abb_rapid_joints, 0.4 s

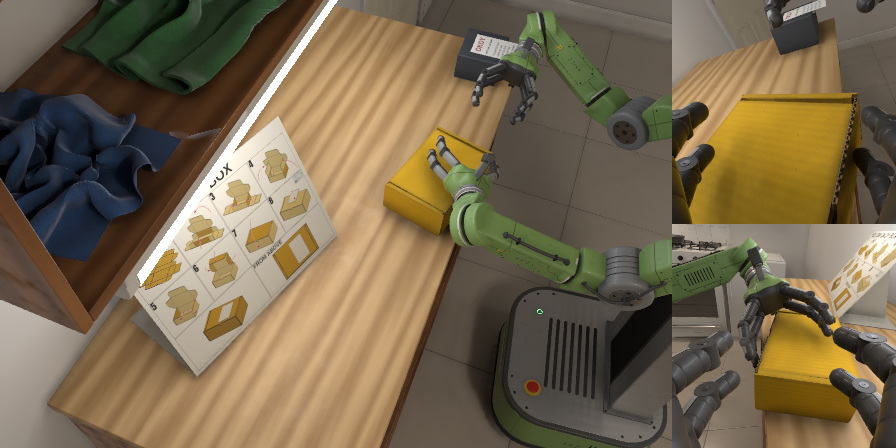R joints 34 -23 53 83 144 -143 71, 435 -151 1015, 27 95 -17, 96 -25 10, 74, tips 18 -45 146, 18 45 147, -18 45 146, -18 -45 147. L joints 1 -18 45 83 103 -106 32, 483 -31 952, 17 -93 -32, -93 -4 -38, 114, tips 19 65 147, 18 -65 147, -18 -65 146, -18 65 146. Torso joints 670. Base. Camera 505 954 1999, 15 -57 -81, -96 -26 0
T_ROB_R: MoveAbsJ [33.7,-23.0,52.7,83.3,143.8,-142.9,70.9], vmax, fine, tool0;
T_ROB_R: g_MoveTo 73.9;
T_ROB_R: Set_thumb [18.1,-45.0,146.4];
T_ROB_R: Set_index [18.4,44.9,146.8];
T_ROB_R: Set_middle [-18.4,45.1,146.4];
T_ROB_R: Set_ring [-18.4,-44.7,146.5];
T_ROB_L: MoveAbsJ [0.9,-17.7,45.1,82.5,102.7,-106.1,32.1], vmax, fine, tool0;
T_ROB_L: g_MoveTo 114.0;
T_ROB_L: Set_thumb [18.8,65.0,146.6];
T_ROB_L: Set_index [18.4,-65.0,146.9];
T_ROB_L: Set_middle [-18.4,-65.1,146.5];
T_ROB_L: Set_ring [-18.4,65.4,146.2];
Set_torso [670.3];
Set_base [0.0,0.0,0.0];

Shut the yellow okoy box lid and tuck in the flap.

T_ROB_R: MoveAbsJ [33.8,-23.1,52.7,83.3,144.0,-143.0,70.9], vmax, fine, tool0;
T_ROB_R: g_MoveTo 74.2;
T_ROB_R: Set_thumb [18.0,-45.5,146.3];
T_ROB_R: Set_index [18.4,45.2,146.8];
T_ROB_R: Set_middle [-18.4,45.0,146.4];
T_ROB_R: Set_ring [-18.4,-44.6,147.0];
T_ROB_L: MoveAbsJ [-0.9,-11.9,43.4,77.4,100.9,-103.3,30.6], vmax, fine, tool0;
T_ROB_L: g_MoveTo 114.1;
T_ROB_L: Set_index [18.4,-65.2,146.9];
T_ROB_L: Set_ring [-18.4,64.6,146.6];
Set_base [0.0,0.1,0.0];
